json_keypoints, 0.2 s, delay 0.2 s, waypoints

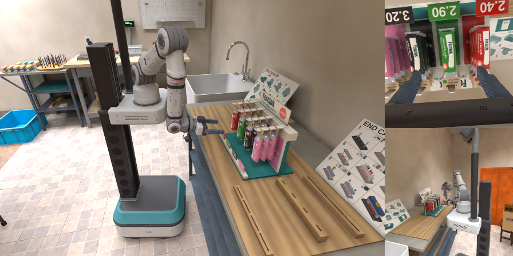R 447 -227 970, 97 17 -17, -18 98 0, 90. Base. Camera 316 -1125 1491, 0 86 -51, 100 -1 -1
{"arm": {"points": [330.3, -247.8, 989.9, 456.5, -281.0, 969.5, 437.0, -172.7, 969.7]}, "base": [0.0, 0.0, 0.000]}

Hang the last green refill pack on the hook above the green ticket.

{"done": true}
